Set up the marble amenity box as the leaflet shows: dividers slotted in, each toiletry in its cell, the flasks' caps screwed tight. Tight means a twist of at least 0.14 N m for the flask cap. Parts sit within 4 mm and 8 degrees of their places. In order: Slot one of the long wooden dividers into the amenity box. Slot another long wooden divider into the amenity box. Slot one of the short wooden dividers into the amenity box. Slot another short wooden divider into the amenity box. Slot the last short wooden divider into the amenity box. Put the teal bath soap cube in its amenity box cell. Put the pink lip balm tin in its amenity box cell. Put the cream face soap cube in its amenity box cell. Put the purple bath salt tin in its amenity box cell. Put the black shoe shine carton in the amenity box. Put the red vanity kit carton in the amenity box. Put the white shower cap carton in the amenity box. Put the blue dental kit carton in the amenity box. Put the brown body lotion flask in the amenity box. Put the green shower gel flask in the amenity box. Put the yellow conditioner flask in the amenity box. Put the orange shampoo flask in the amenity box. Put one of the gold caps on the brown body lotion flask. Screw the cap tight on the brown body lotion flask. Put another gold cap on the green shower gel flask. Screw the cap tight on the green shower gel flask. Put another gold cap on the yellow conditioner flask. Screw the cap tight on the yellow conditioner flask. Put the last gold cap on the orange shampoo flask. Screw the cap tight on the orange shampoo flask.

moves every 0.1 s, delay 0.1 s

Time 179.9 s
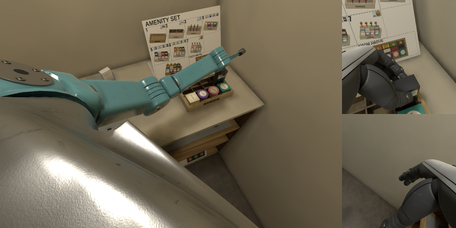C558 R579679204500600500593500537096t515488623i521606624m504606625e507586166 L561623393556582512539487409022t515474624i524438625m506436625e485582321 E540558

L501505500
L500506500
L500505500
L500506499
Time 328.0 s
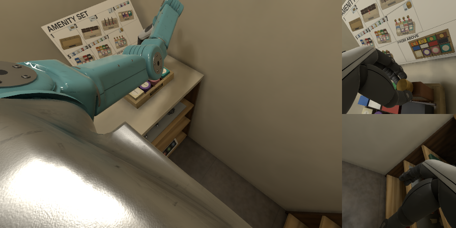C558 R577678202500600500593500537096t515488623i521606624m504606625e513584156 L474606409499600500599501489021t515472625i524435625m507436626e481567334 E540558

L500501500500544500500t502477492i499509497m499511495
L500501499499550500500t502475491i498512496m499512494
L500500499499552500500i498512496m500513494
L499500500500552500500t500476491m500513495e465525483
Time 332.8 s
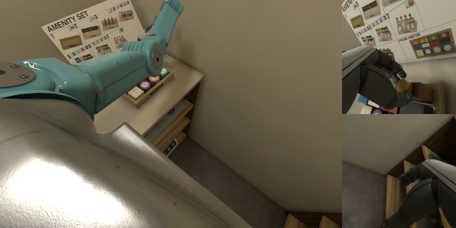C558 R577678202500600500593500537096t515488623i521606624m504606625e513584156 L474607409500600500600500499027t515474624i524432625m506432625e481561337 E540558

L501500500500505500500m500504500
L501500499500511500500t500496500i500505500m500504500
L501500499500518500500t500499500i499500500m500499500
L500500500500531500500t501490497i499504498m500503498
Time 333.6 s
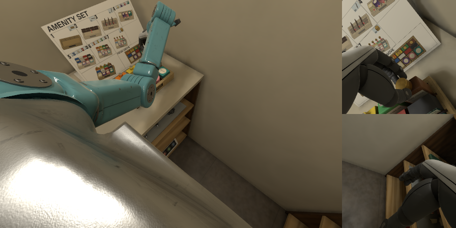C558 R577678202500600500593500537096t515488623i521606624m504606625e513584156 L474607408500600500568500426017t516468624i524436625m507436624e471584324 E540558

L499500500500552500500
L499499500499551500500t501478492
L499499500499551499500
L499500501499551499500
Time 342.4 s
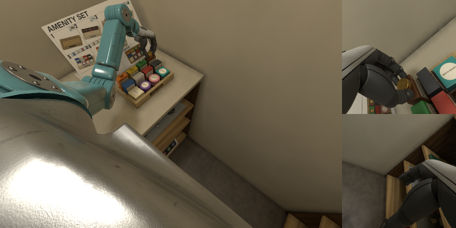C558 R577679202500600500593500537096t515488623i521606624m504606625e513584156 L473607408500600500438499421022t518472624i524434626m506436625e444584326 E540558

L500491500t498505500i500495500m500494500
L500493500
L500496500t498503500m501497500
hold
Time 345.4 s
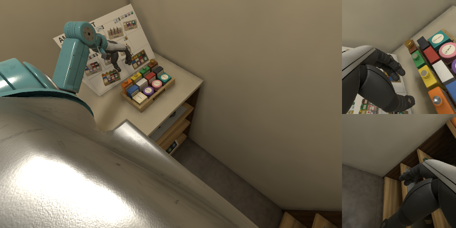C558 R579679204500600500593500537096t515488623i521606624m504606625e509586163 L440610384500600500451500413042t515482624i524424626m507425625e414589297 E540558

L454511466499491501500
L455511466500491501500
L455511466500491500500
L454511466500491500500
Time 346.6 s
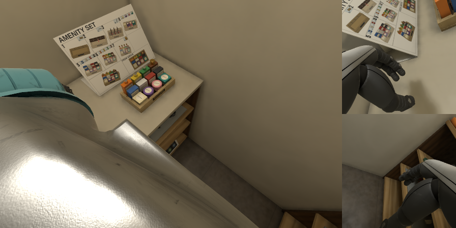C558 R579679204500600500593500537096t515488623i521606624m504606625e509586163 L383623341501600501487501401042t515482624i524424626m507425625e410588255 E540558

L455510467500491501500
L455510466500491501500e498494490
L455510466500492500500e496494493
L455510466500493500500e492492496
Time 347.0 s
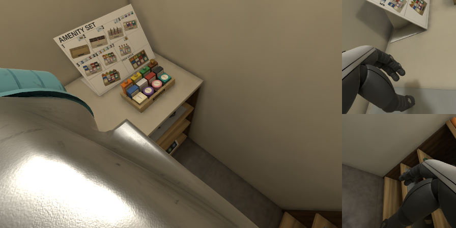C558 R579679204500600500593500537096t515488623i521606624m504606625e509586163 L365628327500600501500501400042t515482624i524424626m507425625e409585251 E540558

L455510466499494501500
L457510468499495501500
L461511471
L472510480
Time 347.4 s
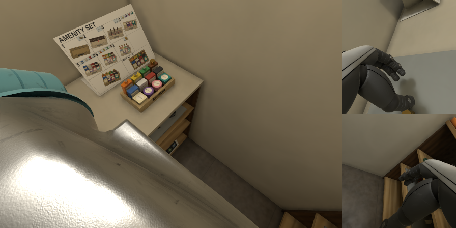C558 R579679204500600500593500537096t515488623i521606624m504606625e509586163 L346632313500600500508500400042t515482624i524424626m507425625e404581251 E540558

L484509488
L494506495500499500500
hold
hold
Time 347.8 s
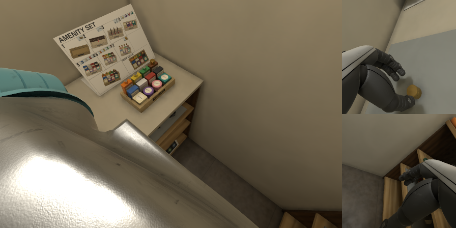C558 R579679204500600500593500537096t515488623i521606624m504606625e509586163 L340635308501600500509500400042t515482624i524424626m507425625e402579253 E540558

L500500500
hold
L500503500t500494500i500507499m500505500
L500507500500501501500
L500512499t500495500i500506500m500505500
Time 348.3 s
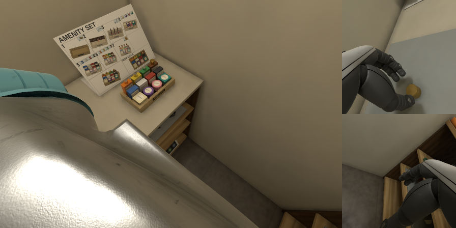C558 R579679204500600500593500537096t515488623i521606624m504606625e509586163 L340636308500600500508500400033t515477624i524430625m507429625e402580253 E540558

L500515499500500501500t500496500i500504500m500505500
L500516499t500496500i500504500m500505500
L500513500t500496500i500505500m500505500
L500508500t500496500i500504500m500505500
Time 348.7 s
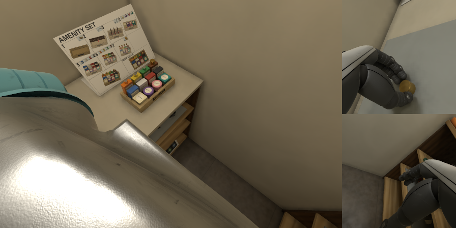C558 R579679204500600500593500537096t515488623i521606624m504606625e509586163 L340642308499600500508500400023t515473624i524435625m507435625e403581255 E540558

L500504500t500498500i500505500m500505500
Li499501500m500501500
Lt500492498i499503499m500502499
Lt501485496i499506498m499505497
Lt502481494i499508497m499508496
hold
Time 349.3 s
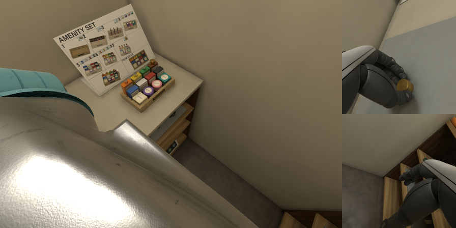C558 R579679204500600500593500537096t515488623i521606624m504606625e509586163 L340643308499600500508500400019t515471624i524437625m506437625e403581255 E540558

Li498509497
hold
Lt501483495
hold
Lt502483495
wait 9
L501494501
L503487502
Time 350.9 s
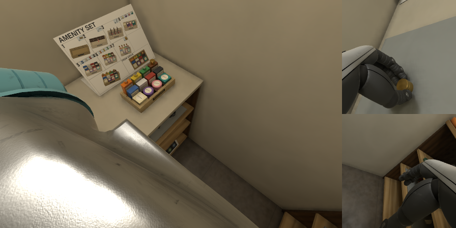C558 R579679204500600500593500537096t515488623i521606624m504606625e509586163 L341642308499600500508500400018t516470624i524437625m506438624e403581255 E540558

L513481509
L524480517
L535483526500501500500
L542487530500502500500e517513496
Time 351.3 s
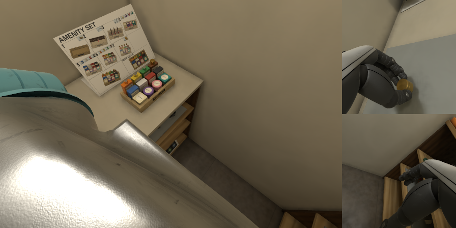C558 R579679204500600500593500537096t515488623i521606624m504606625e509586164 L349635315499600500508500400018t516470624i524437625m506438624e407583250 E540558

L545489532500503499500e516514500
L544489532500503499500
L544489532500503499500
L545489533500503500500
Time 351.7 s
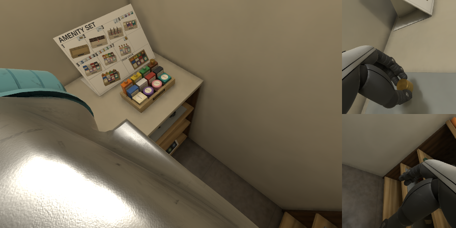C558 R579679204500600500593500537096t515488623i521606624m504606625e509586163 L368630328499600500504500400018t516470624i524437625m506438624e412588250 E540558

L545490532500503500500
L545490532501504499500
L544489532501504499500e508511518
L544489533500503499500
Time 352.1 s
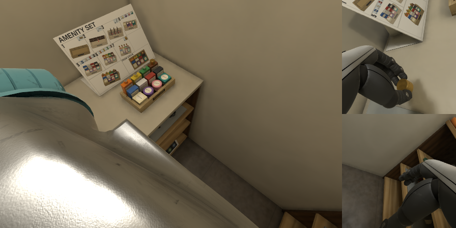C558 R579679204500600500593500537096t515488623i521606624m504606625e509586163 L386626342499600500499500400018t516470624i524437625m506438624e416592256 E540558

L544489533500503500500
L545489532500504500500
L545489532500504499500
L544490532500503499500
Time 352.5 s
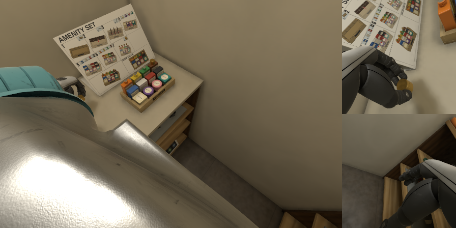C558 R579679204500600500593500537096t515488623i521606624m504606625e509586163 L405621355499600500494500400018t516470624i524437625m506438624e418595266 E540558

L544490532500503500500e510507532
L544489532501503500500
L545488532501504500500
L545489531500504499500
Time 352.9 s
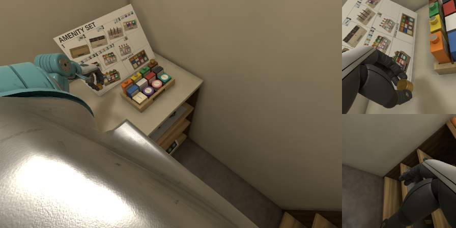C558 R579679204500600500593500537096t515488623i521606624m504606625e509586163 L424617369499600500490500401018t516470624i524437625m506438624e421598280 E540558

L544489532500503499500
L544489532500503500500
L545489532500503500500
L545489532501503500500
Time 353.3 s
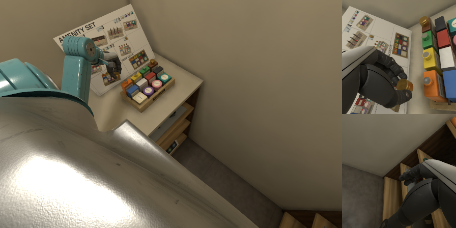C558 R579679204500600500593500537096t515488623i521606624m504606625e509586163 L442612382499600500485499401018t516470624i524437625m506438624e427597296 E540558

L545490532501503499500
L544492531
L540498529
L534505524500501500500
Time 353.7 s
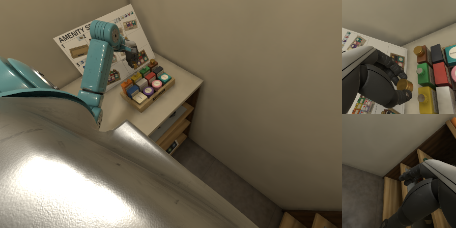C558 R579679204500600500593500537096t515488623i521606624m504606625e509586163 L460609395500600500483500401018t516470624i524437625m506438624e436593311 E540558

L521511515
L509513507
L503509502
hold
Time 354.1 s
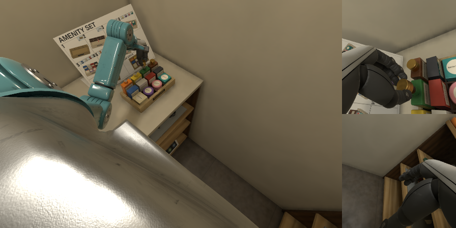C558 R579679204500600500593500537096t515488623i521606624m504606625e509586163 L466613400500600500482500402018t516470624i524437625m506438624e440593313 E540558

hold
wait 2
L499502499
L500504499
L500505499501500500500
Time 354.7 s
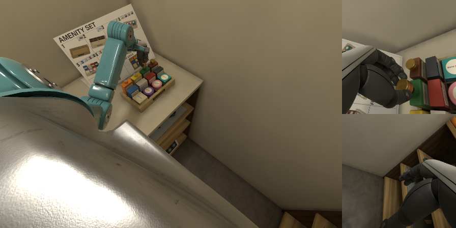C558 R579679204500600500593500537096t515488623i521606624m504606625e509586163 L466614399500600500482500402018t516470624i524437625m506438624e439593313 E540558

L500505499
L500504499
L500504500
L500505500
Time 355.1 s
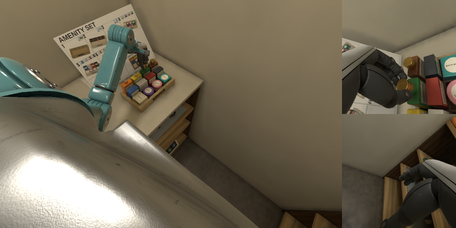C558 R579679204500600500593500537096t515488623i521606624m504606625e509586163 L466616399500600501482501402018t516470624i524437625m506438624e439594311 E540558

L500505500
L500504500
L500503500
hold
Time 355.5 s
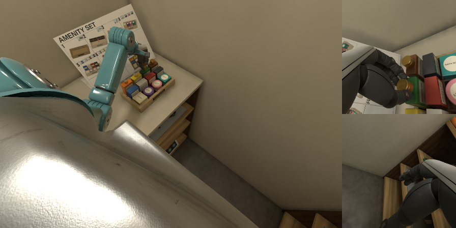C558 R579679204500600500593500537096t515488623i521606624m504606625e509586163 L466618399500600501482501402018t516470624i524437625m506438624e440594311 E540558

hold
L500502500500511501500
L500502500500523501500
L499502500499537500500e479487510
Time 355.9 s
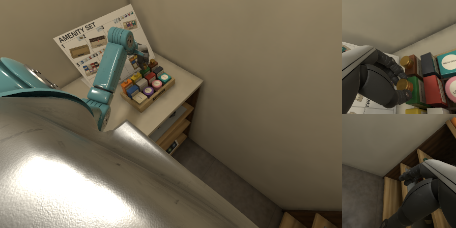C558 R579679204500600500593500537096t515488623i521606624m504606625e509586164 L466618399499600501467501406018t516470624i524437625m506438624e436593312 E540558

L499502500499546500500
L500502500499551500500
L500502500499552500500
L500502500499552500500e503470534
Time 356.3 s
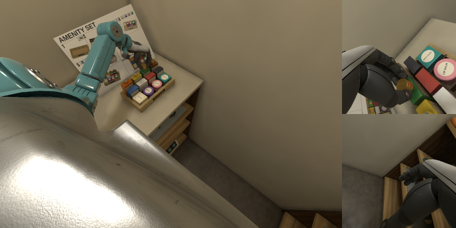C558 R579679204500600500593500537096t515488623i521606624m504606625e509586164 L466618399499600501415499448018t516470624i524437625m506438624e429583321 E540558

R500500500 L500502500500552500500
L500502500500549500500
L499502500499545500500
L499501500499533500500
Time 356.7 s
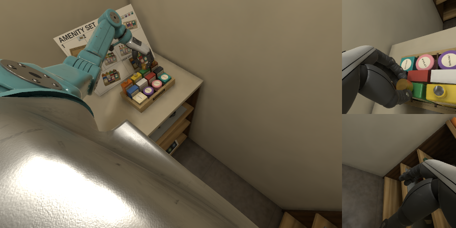C558 R579679204500600500593500537096t515488623i521606624m504606625e509586164 L466618399499600501401499514018t516471624i524437625m506438624e437569337 E540558

L499501500500517500500
hold
hold
hold
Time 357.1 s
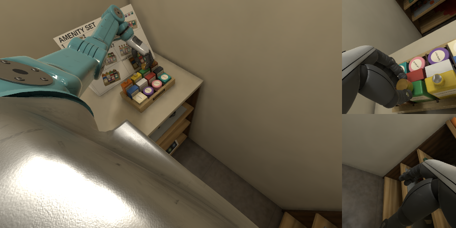C558 R579679204500600500593500537096t515488623i521606624m504606625e509586164 L466618399500600501404499529018t516471624i524437625m506438624e440564340 E540558

L500501500500498500500t501488497i499506498m500505498
L500501500500493500500t500496499i500502499m500501499
L500502500500478500500t500501500i500499500m500499500
L500502500500462500500t500501500i500499500m500499500
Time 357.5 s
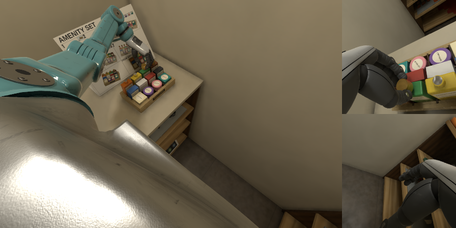C558 R579679204500600500593500537096t515488623i521606624m504606625e509586163 L466618399499600501401499515020t515472624i524436625m506437624e437568337 E540558

L499501499500452500500t501502500i500498500m500498500e474540461
L499499500500446499500t501502500i500497500m500498500
L500499500501444499500t501502500m500498500
L500499500501443499500e501530464
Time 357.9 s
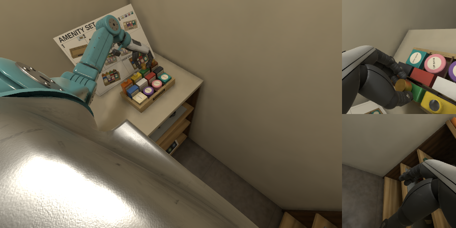C558 R579679204500600500593500537096t515488623i521606624m504606625e509586163 L466618399498600500417499445025t516474624i524434625m506434624e428583321 E540558

L500500500501443499500t500501500i500499500m500499500
R500500500 L501500500501443499500t499500500m500498501
L501500500501444500500t499500500i500499501
L501500500501444500500e546516493
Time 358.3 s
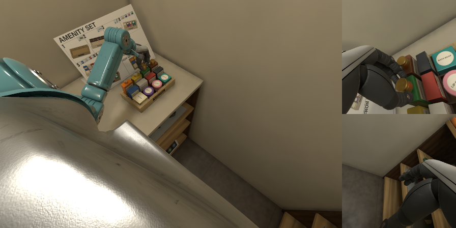C558 R579679204500600500593500537096t515488623i521606624m504606625e509586163 L466619399500600500483500401027t516475624i524432625m506432625e437594311 E540558

L501500501501443500500i500499500
L501500500500443500500
L501500500500443500500m501499500
L502500500500443501500
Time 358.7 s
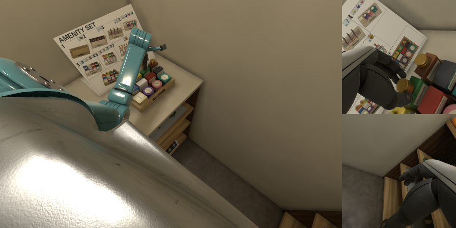C558 R579679204500600500593500537096t515488623i521606624m504606625e509586163 L465619399501600501560501420028t515475624i524432625m506432625e458595313 E540558

L502500500499443501500
L502499500499444500500
L502499500500458501500
L502499499500480501500
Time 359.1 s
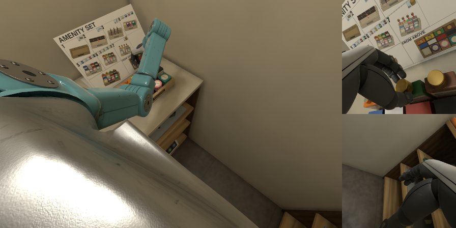C558 R579679204500600500593500537096t515488623i521606624m504606625e509586163 L466619399500600501598501482028t515475624i524431625m507431625e474584323 E540558

hold
hold
L501500500499500500500
hold
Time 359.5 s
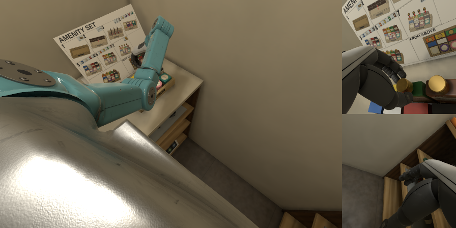C558 R579679204500600500593500537096t515488623i521606624m504606625e509586163 L466618399499600501599501486028t515475624i524431625m507431625e475583324 E540558

hold
L500500501500502500500t500497500i500502500m500503500
L500499501500505500500t500495500i500504500m500505500
L500499501500511500500i500504500m500505500e491508495
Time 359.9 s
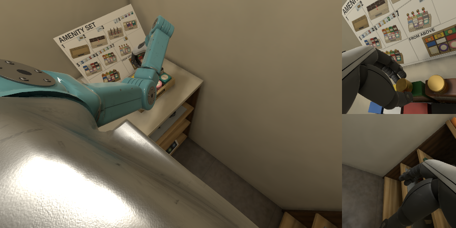C558 R579679204500600500593500537096t515488623i521606624m504606625e509586163 L466618399499600501599501484024t515472624i524433625m507434625e475583324 E540558

L500499501500518500500t500496500i500504500m500505500
L500500500500532500500t500499500i500499500m500501500
L500500500500545500500t500490497i499503499m499505498
L499500499500553500500t501480493i498508497m499509496
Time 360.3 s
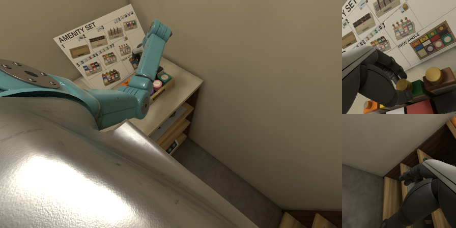C558 R579679204500600500593500537096t515488623i521606624m504606625e509586163 L466618399499600501583501444020t516471624i524435625m506436625e467591317 E540558

L499500500500554500500t501475490i498512496m499511494e455518480
L499500500500554500500t501477491m500511495
L499500500499554500500i499513496m500512495
L499499500499555500500t500478492
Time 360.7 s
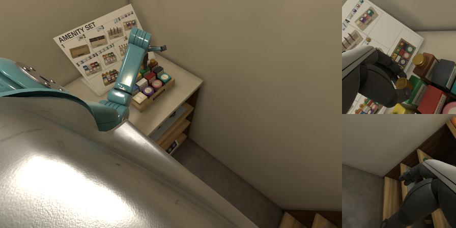C558 R579679204500600500593500537096t515488623i521606624m504606625e509586163 L466618399499600500519501402017t517468624i524436625m506437625e448596311 E540558

L499499501500555500500
L499500501500554499500
L498500501499554499500
L498500501499554499500
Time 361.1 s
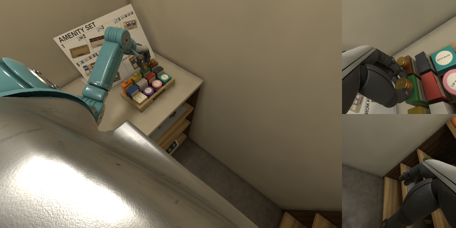C558 R579679204500600500593500537096t515488623i521606624m504606625e509586163 L466618399498600501444500417017t517468624i525436625m506437625e431589315 E540558

L499500501499554499500e490471531
L499500501499554500500
L500499501499553500500
L499499501499548500500
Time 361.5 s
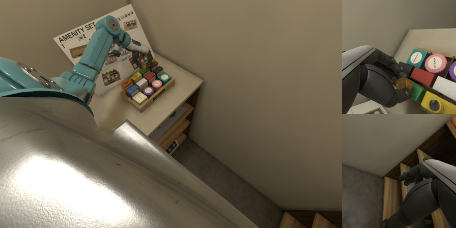C558 R579679204500600500593500537096t515488623i521606624m504606625e509586163 L466619399499600501402499480017t517468624i525436625m506437625e430576329 E540558

L499500502499542500500
L500499501500535500500
L500499500500520500500
L499499500500507501500
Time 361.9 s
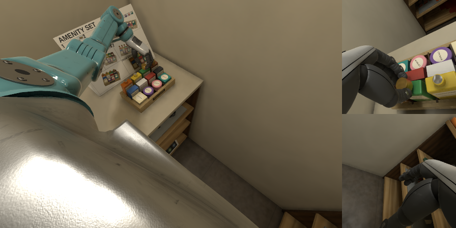C558 R579679204500600500593500537096t515488623i521606624m504606625e509586163 L466618400500600501404500528017t517468624i525436625m506437625e440563340 E540558

hold
hold
L500500500500498500500t499479493i498511497m500510496
L500500500500493500500t499490498i499505499m500505499
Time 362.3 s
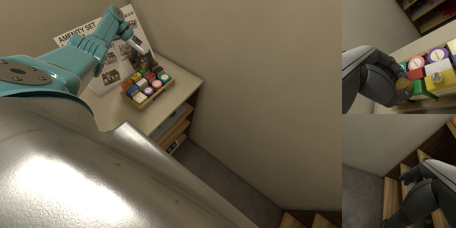C558 R579679204500600500593500537096t515488623i521606624m504606625e509586163 L465618400499600500404499528017t516469624i525436625m507437625e440563341 E540558

L500501500501479500500t501500500i500499500m499500500
L500500500501464500500t501501500m500499500
L500500499500454500500t501501499i500498499m500498499e471538462
L500500499500448499500t500501500i500498500
